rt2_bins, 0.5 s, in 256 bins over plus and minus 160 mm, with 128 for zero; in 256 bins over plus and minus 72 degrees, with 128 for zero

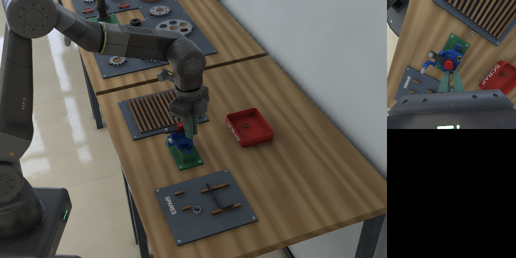R 530 174 85, 0 0 -100, 50 87 0, 9. Base. Camera 662 -853 941, -9 77 -63, 100 8 -5

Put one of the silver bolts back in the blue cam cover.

0 125 126 128 128 128 68 200 128 128 128
